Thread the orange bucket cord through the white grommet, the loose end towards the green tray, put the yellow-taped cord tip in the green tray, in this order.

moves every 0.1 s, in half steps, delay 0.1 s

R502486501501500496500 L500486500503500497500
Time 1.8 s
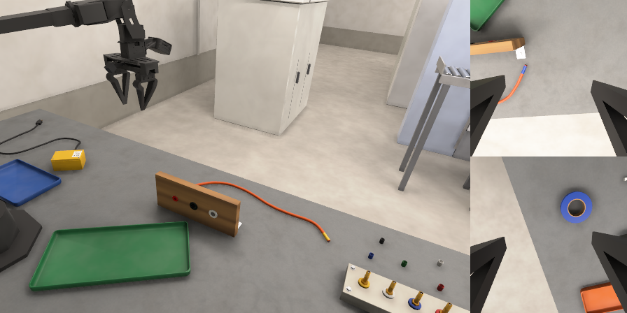C531 R645588269497600499419499558066 L444572420498600499419499558066

L515494498502494494500
L541506493499484492493
L579524489496468486500
L617538485492456482495
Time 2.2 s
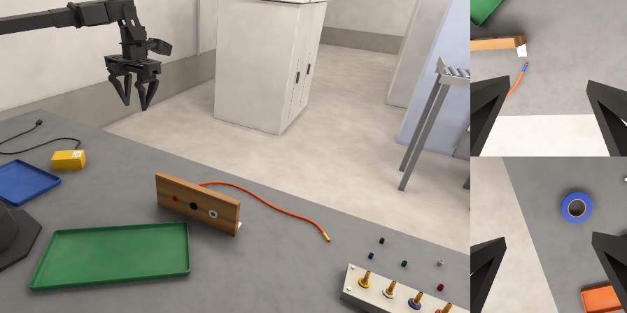C531 R645588269498600498419499558066 L448574420500600497414501551059

L644548484489446480500
L659556485486440477494
L668558484483436477500
L670558484482434479495
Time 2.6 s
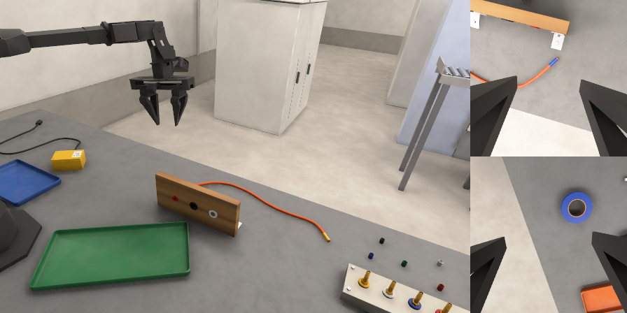C531 R645588269498600498419499558066 L470585418511599491402512518048

L672560483479434479500
L672562483477436480496
L670566481477438480500
L663570480480440480497
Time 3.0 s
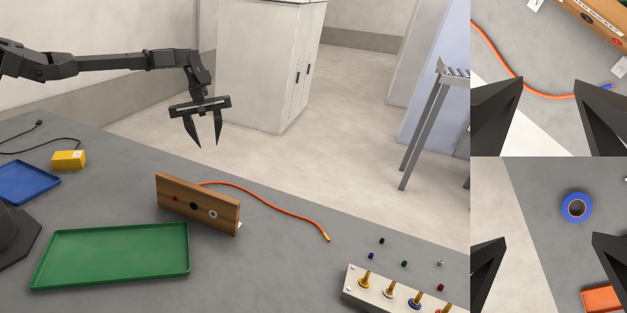C531 R645588269498600498419499558066 L495598416522596485404519478039

L655576481483446480500
L643578482489452480500
L627572486493460481500
L608562488495468482500
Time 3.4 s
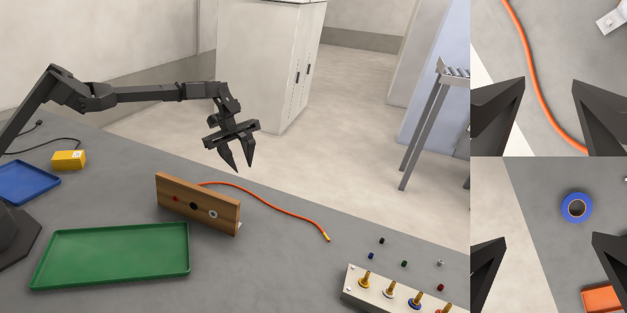C531 R645588269498600498419499558066 L517615414533593486417522449036

L587542491498476485500
L566526494499482486497
L548506497501488487497
hold
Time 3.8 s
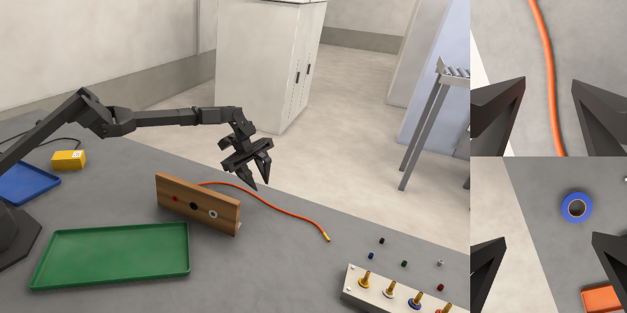C531 R645588269498600498419499558066 L527625413539591488424524439033

hold
hold
hold
hold
L513486501494492495497
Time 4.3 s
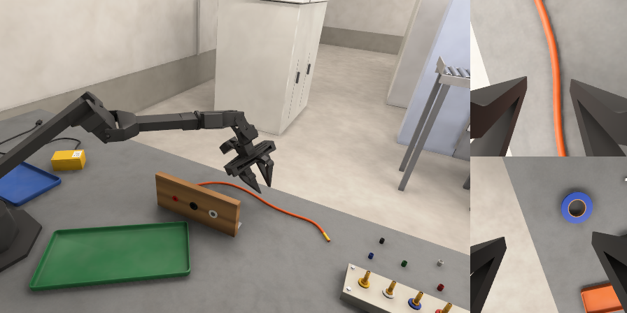C531 R645588269498600498419499558066 L528626413540591488425525439033

L512500505487484494493
L510518506483480496500
L509526511483480496500
L502532513487486499500
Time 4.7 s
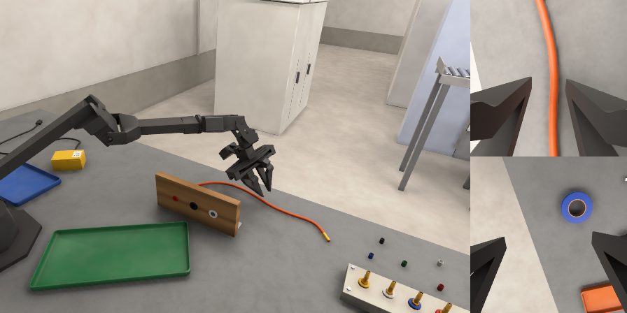C531 R645588269498600498419499558066 L529630412541590484430519431026

L499528510
L500512506
hold
hold
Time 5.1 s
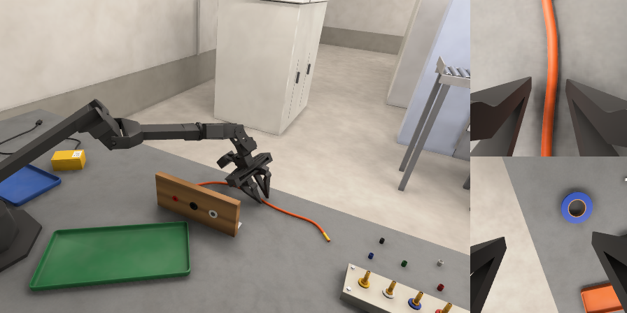C531 R645588269498600498419499558066 L529635413540590482432516428027

L503492505503500497493
hold
hold
L505490504
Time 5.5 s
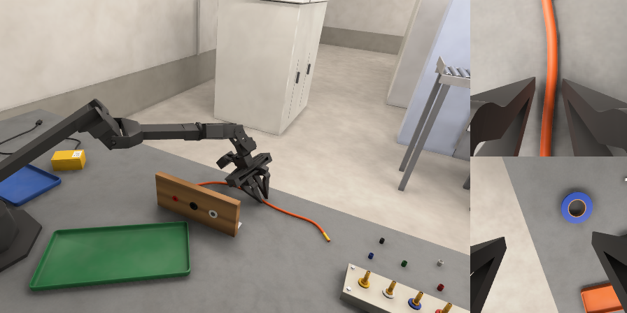C531 R645588269498600498419499558066 L529635413540590482432516428020

L505490504503500497480
hold
hold
hold
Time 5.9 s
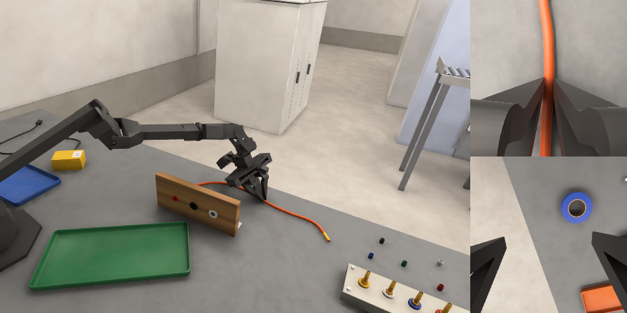C531 R645588269498600498419499558066 L529636413540590482432516428007

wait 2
L495466509501502496500
L484444518502504494500
L460432531502506494500
L437426548502504494500
L417426565501504493500
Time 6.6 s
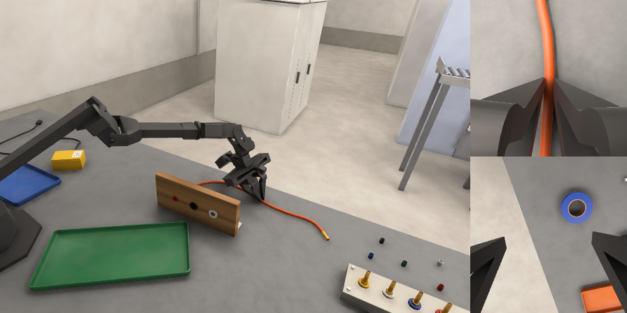C531 R645588269498600498419499558066 L525635414538590480429514431007

L402436576501504493500
L392448578501504496500
L389456576500504497500
L391460570500506497500
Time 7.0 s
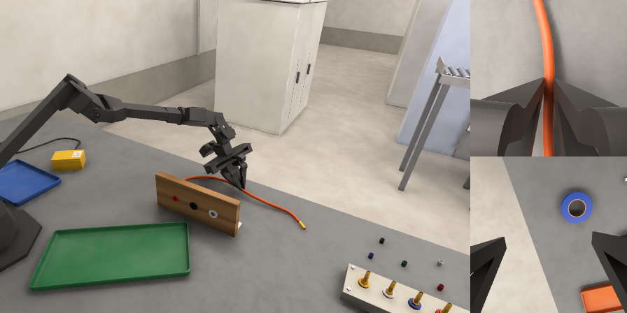C531 R645588269498600498419499558066 L508633424536591478427513433007

L398462562500506497500
L409466556501506496500
L424470551501504496500
L443470541
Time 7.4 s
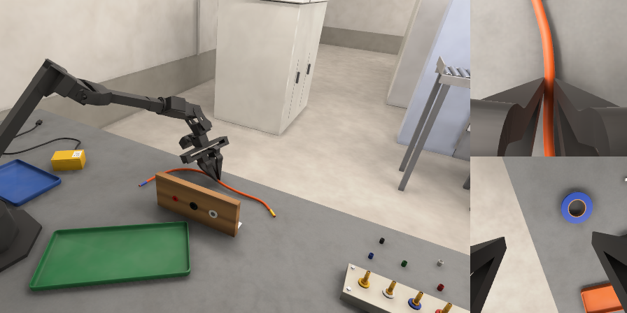C531 R645588269498600498419499558066 L492633433533591475424510436007

L461470530502502494500
L480466520
hold
hold
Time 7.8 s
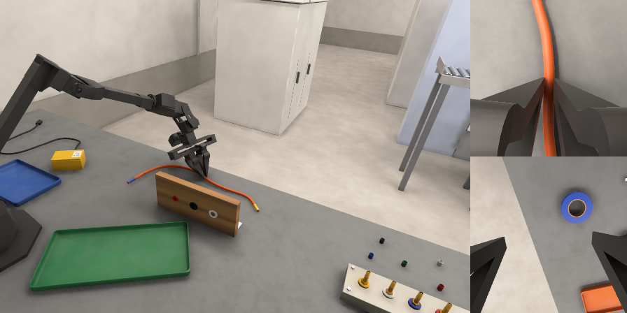C531 R645588269498600498419499558066 L485635436532591473423508437007

hold
R503486503
hold
hold
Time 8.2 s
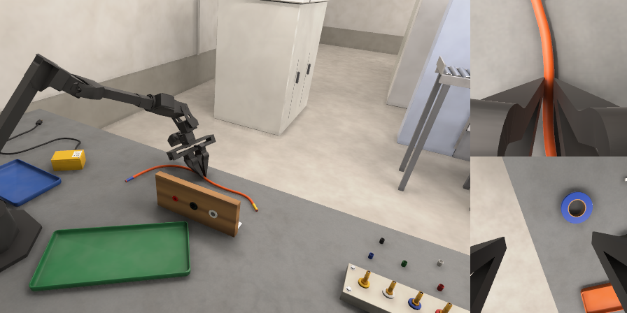C531 R645588269498600498419499558066 L484635436532591473423508437007

hold
L503460508505500494521
hold
hold
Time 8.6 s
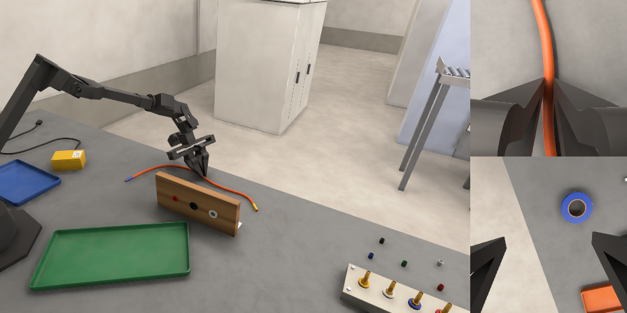C531 R645588269498600498419499558066 L484635436532591473423508437016

hold
hold
hold
L510452506507500492500
L521438500511500494500
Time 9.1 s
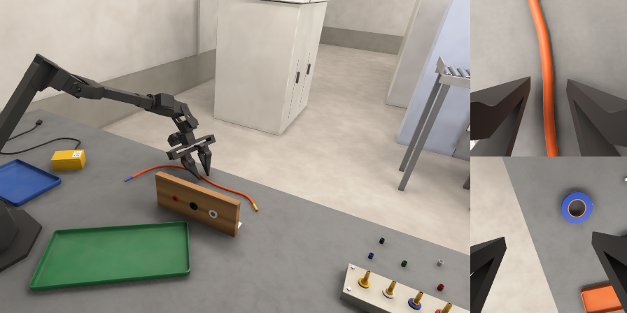C531 R645588269498600498419499558066 L484635436532591473423508437028

L539420489515502495506
L562402472520506496500
L589400453524510497500
L610418437530512499500
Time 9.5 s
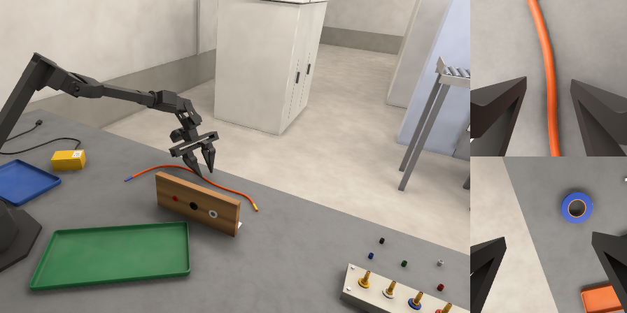C531 R645588269498600498419499558066 L489629433529593478422509438034

L621440428531512501500
L626458422531512504500
L619474424529510504500
L609472433527510502500
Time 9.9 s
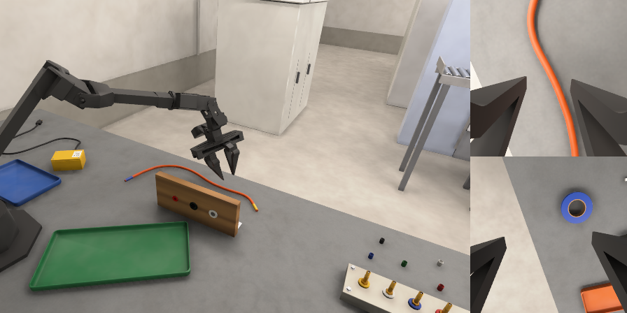C531 R645588269498600498419499558066 L507624421524596490418515444034

L591470447524508500500
L572470460518506500500
L552472474513502498500
hold
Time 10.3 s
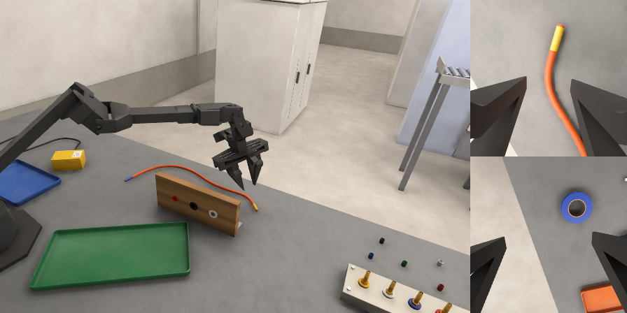C531 R645588269498600498419499558066 L519624413521598499416518449034

L520474496505500494500
hold
hold
L509488505505500497496
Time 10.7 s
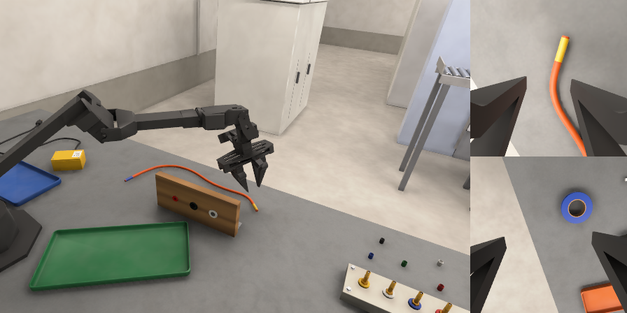C531 R645588269498600498419499558066 L520624413521598500415518450034

L508506509507500498492
L504530514509500502500
L502542513507500504500
L499544507
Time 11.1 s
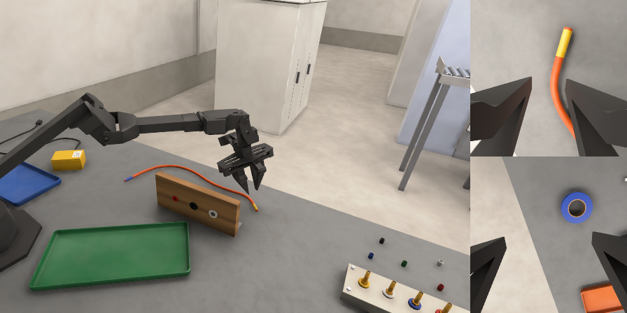C531 R645588269498600498419499558066 L520629415518598503415517450026

L500532503504500501500
L503514500
hold
hold
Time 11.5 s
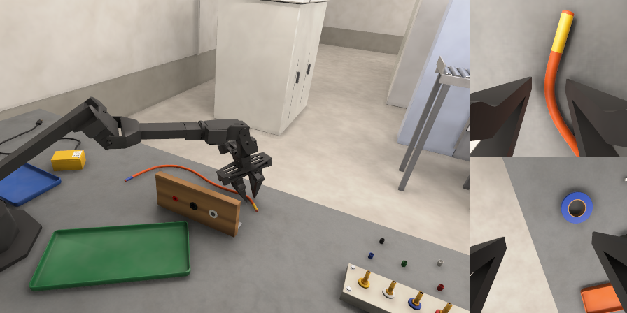C531 R645588269498600498419499558066 L519634416517598504415517450026

L505494497503500497494
hold
hold
hold
L508492499501500496479
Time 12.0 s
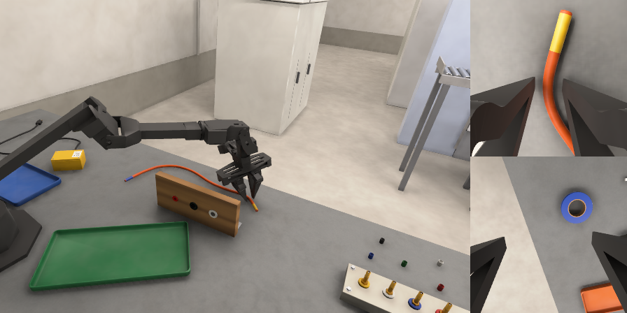C531 R645588269498600498419499558066 L519635415516599504415516450021

hold
hold
hold
hold
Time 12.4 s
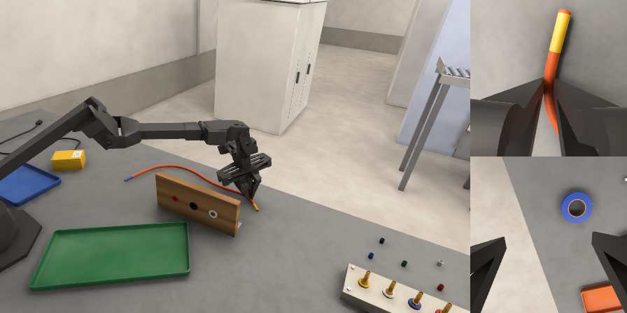C531 R645588269498600498419499558066 L519635415517598504415517450007

hold
L507460501502498494500
L504428498501496493500
L489402485497490500500
L474380466491486508500
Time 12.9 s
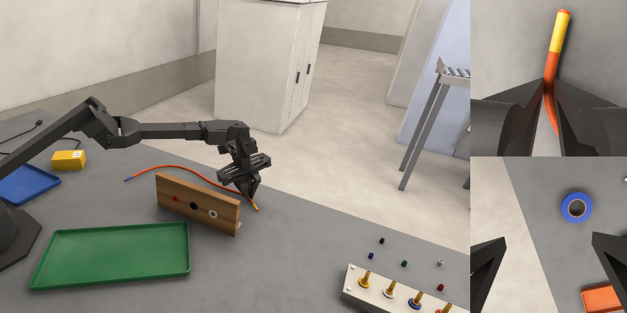C531 R645588269498600498419499558066 L517634415514599503415513448007

L464374453488484514500
L458388442487484518500
L464410444488488516500
L473424455492492512500
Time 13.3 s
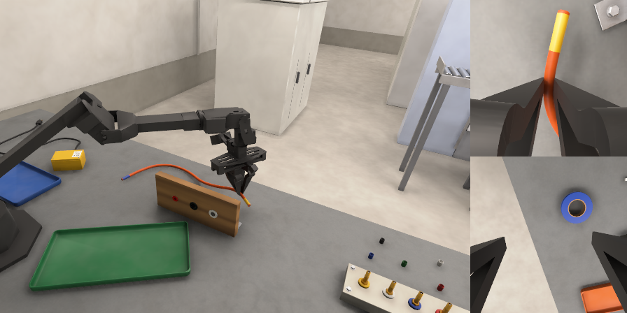C531 R645588269498600498419499558066 L509625408499600496420497440007

L488432474
hold
L508442494502498491500
hold
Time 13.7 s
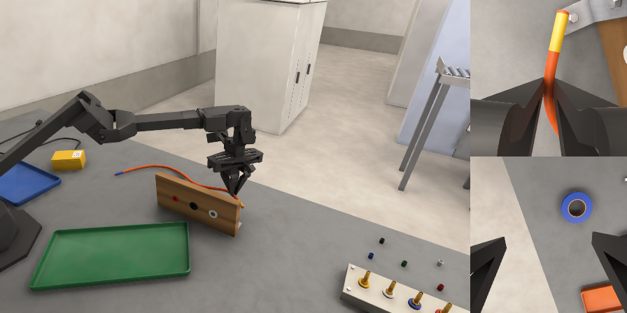C531 R645588269498600498419499558066 L506623405493600493421490439007

L511446496
hold
hold
hold
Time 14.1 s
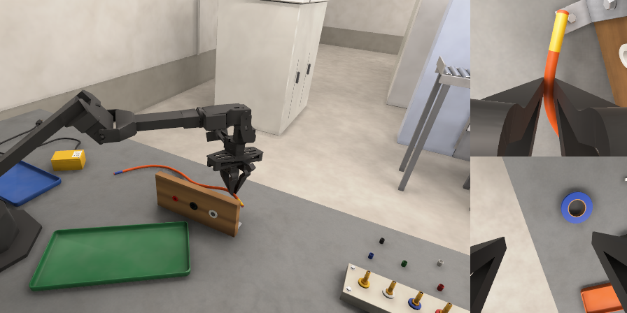C531 R645588269498600498419499558066 L506622405493599493422490438007

L509458502501524487500
L505462510499552486500
L502464513496578483500
L498464517495588485500
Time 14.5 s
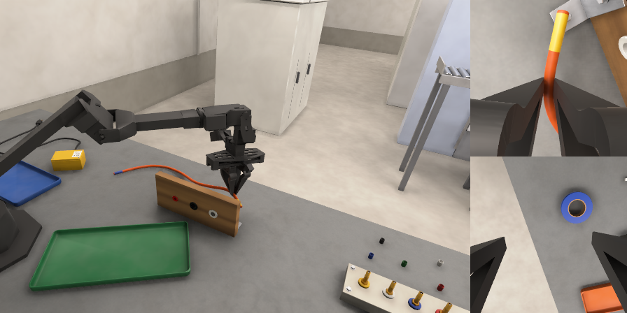C531 R645588269498600498419499558066 L506623404493599492409491459007

L497462519496592483500
L495460514496590483500
L496460502496578483500
L496456489498560485500
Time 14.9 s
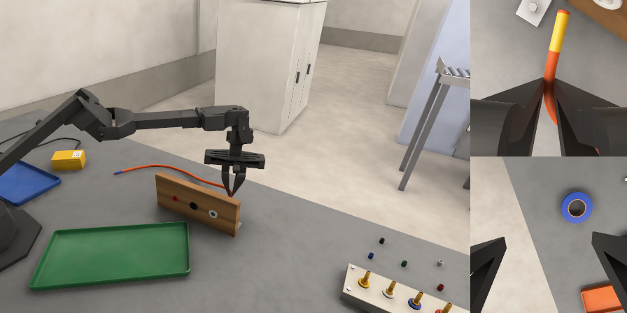C531 R645588269498600498419499558066 L505624406493599491401494510007

L501454487499538486500
hold
hold
L508456494502504491500
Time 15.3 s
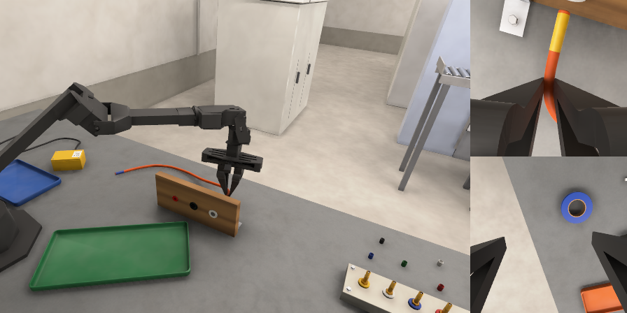C531 R645588269498600498419499558066 L504624405494599490403496525007

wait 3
L508456488502502491500
L507458482
L504458477
L504458474499502492500
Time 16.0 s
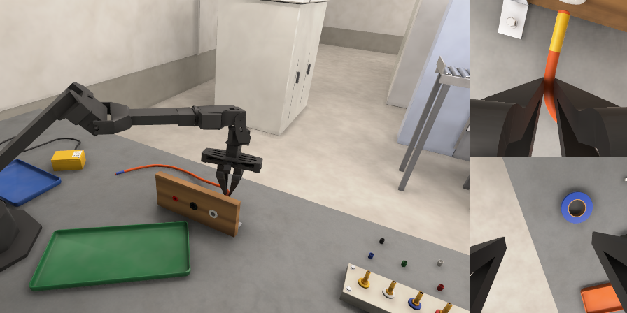C531 R645588269498600498419499558066 L503624404493599490403496525007

L501456472498504493500
L501458472495506493500
L498458469494506495500
L498460466494508495500
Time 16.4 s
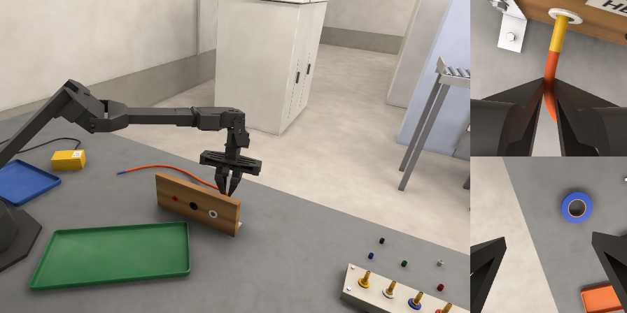C531 R645588269498600498419499558066 L502625401492599488404496526007

L496460465494508495500
L495458464494508495500
L496458465494508495500
L498458466494508495500
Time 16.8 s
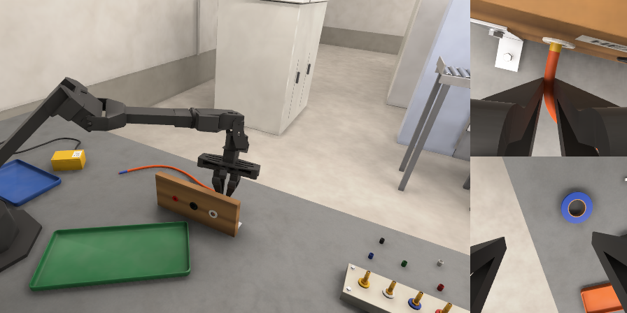C531 R645588269498600498419499558066 L500625396490598484404495529007

L501458474
hold
hold
hold
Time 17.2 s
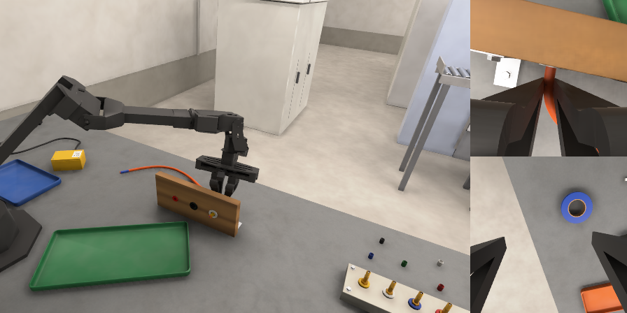C531 R645588269498600498419499558066 L499625394488598481405494531007

hold
L508458491501502490515
hold
hold
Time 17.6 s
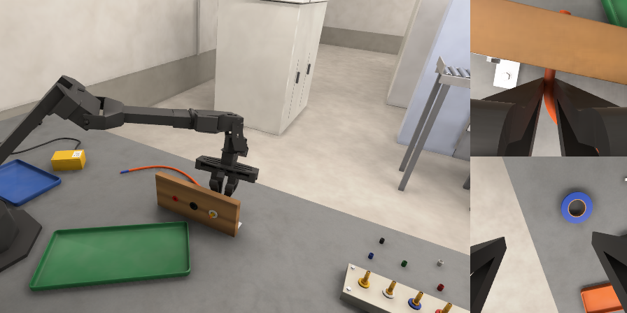C531 R645588269498600498419499558066 L499625394488597481405495531016

hold
L510456495
L510440501506502490500
L513418506512504486503
L515384510519504485500
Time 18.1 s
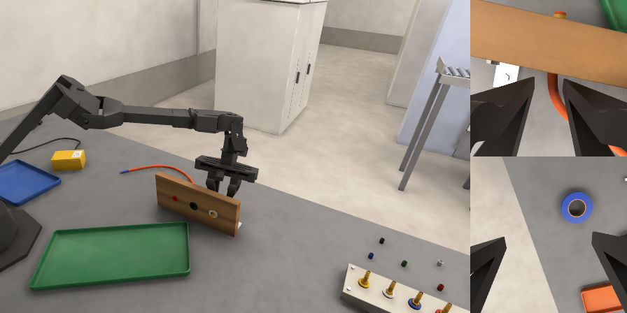C531 R645588269498600498419499558066 L498624394488598482405494531025

L516360506524504481500
L505356491534508476500
L495368472543512471500
L485400447554514468500
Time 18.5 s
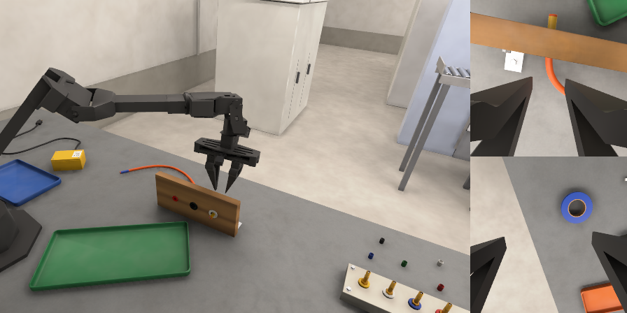C531 R645588269498600498419499558066 L499609395494600497406495533025

L477438429561516466500
L474476427561518466500
L477506438557520468500
L486534464546516474500
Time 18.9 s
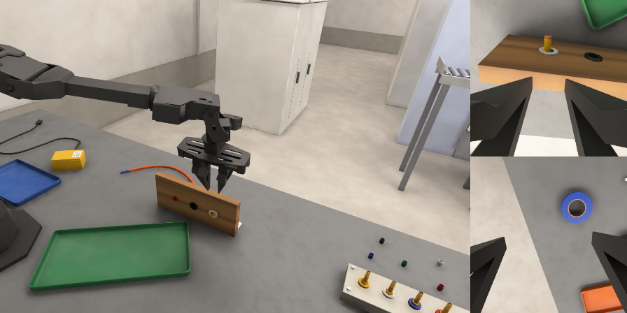C531 R645588269498600498419499558066 L495607384509595529408497540025

L495550488533512481500
L502542501522508487500
L505526507512506489500
hold
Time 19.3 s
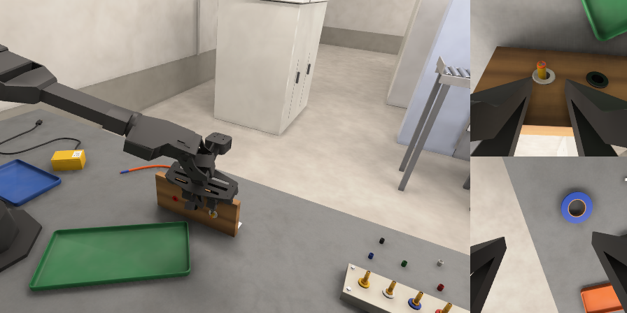C531 R645588269498600498419499558066 L494615383517589542410497544025

L506504500504502495500
hold
hold
L514498493501502496503
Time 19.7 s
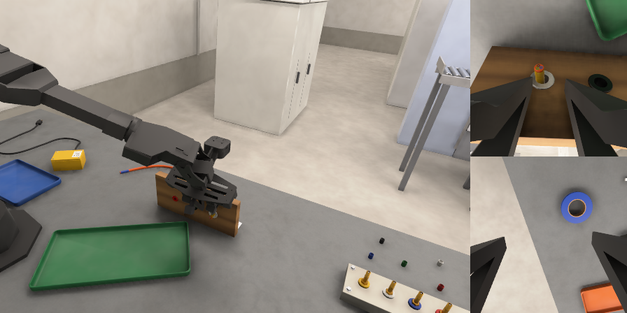C531 R645588269498600498419499558066 L494617383518588543410497544025

L522504493500502494500
L522512496
L523510498500500494500
L518502500
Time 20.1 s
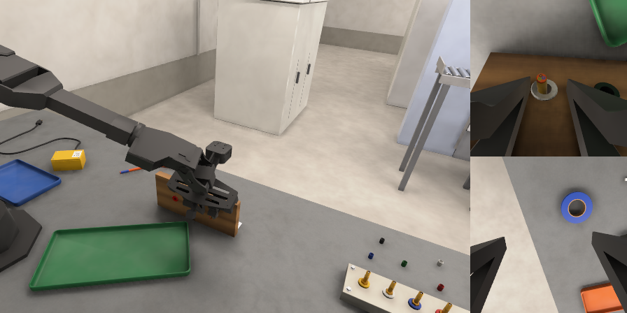C531 R645588269498600498419499558066 L495621383518589542410497544028

hold
hold
L514482502501500493494
L513482501
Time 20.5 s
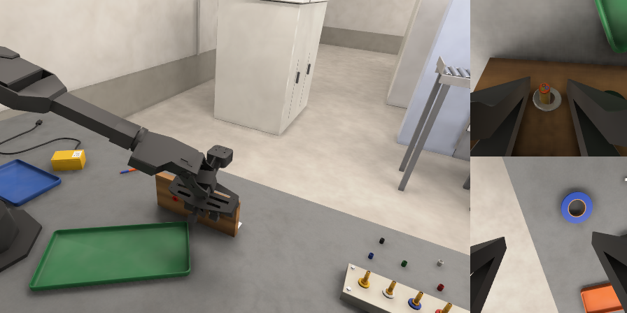C531 R645588269498600498419499558066 L495622383518589542410497544027

hold
hold
L511482502500500494478
hold
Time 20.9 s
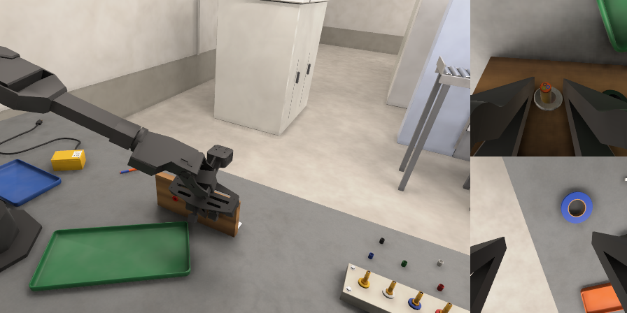C531 R645588269498600498419499558066 L495622383518589543410497544013

hold
hold
L511482502
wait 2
L502476483500502494500
L491470465498504493500
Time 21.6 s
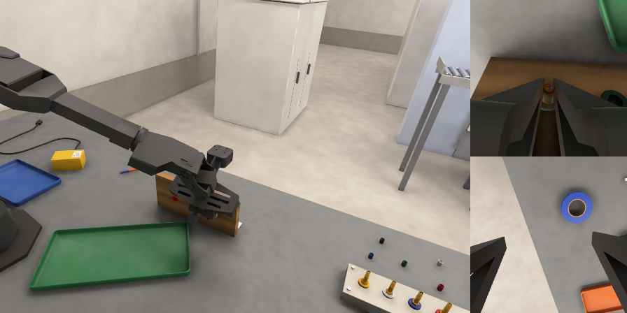C531 R645588269498600498419499558066 L495622383518589542410497544006

L473468437498508493500
L457466412497512495500
L444474400495514496500
L434478402494518498500
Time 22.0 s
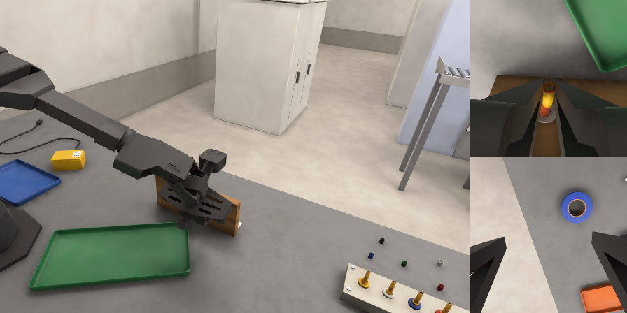C531 R645588269498600498419499558066 L489621373520589541412497548006

L420484409493522499500
L407488419494528500500
L392492435494532500500
L383496449496536502500
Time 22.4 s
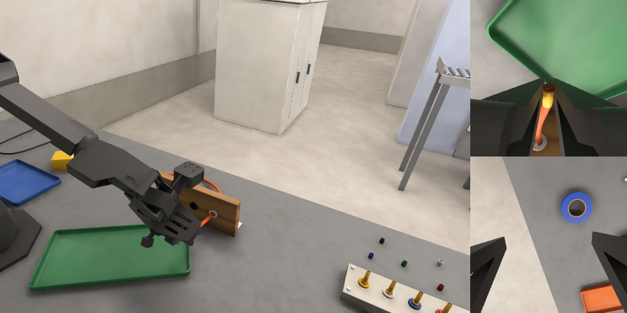C531 R645588269498600498419499558066 L475622361522591536420496560006

L379498459496538502500
L383502464497538500500
L399514476497534500500
L420526489498528499500
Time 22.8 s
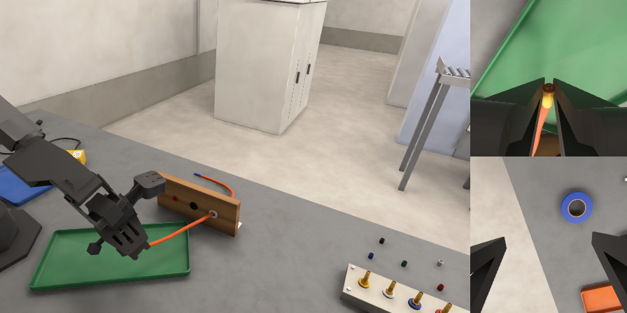C531 R645588269498600498419499558066 L457624355527592529433496574006

L446534504498520499500
L470530511498510499500
L486518509
hold
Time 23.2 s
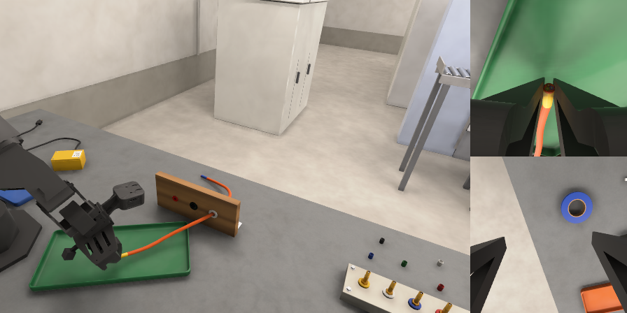C531 R645588269498600498419499558066 L450630356528592526440495580006

hold
hold
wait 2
L500498503498498499528
hold
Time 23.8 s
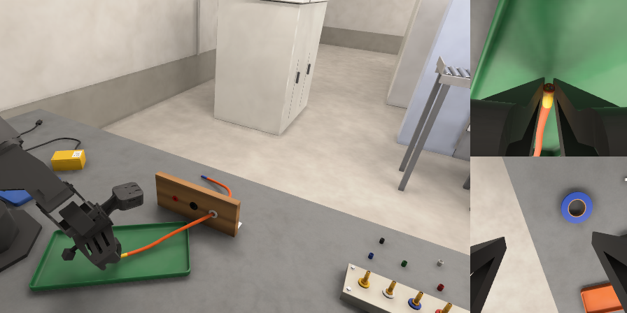C531 R645588269498600498419499558066 L449630356529592526440496580009

hold
hold
hold
hold
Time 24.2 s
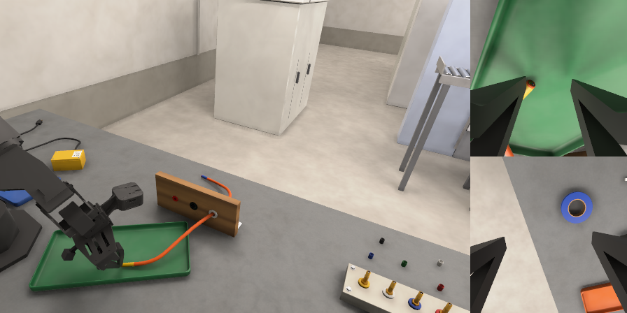C531 R645588269498600498419499558066 L449631356528592526440496580034

L502494504498498499503
L506480502498500499500
L510460501497500500509
L514432499493500502500
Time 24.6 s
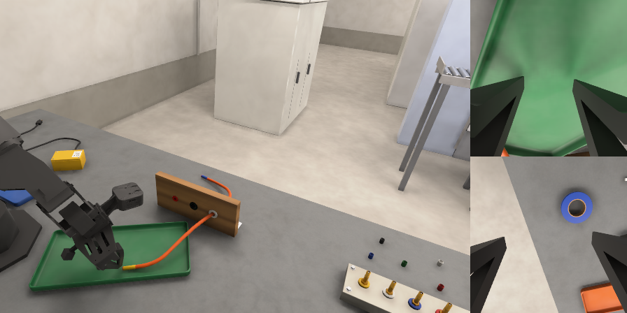C531 R645588269498600498419499558066 L448630356526593526441494580046

L518406500488498505511
L519388503482496508500
L516380506482496511508
L516384506482496511500
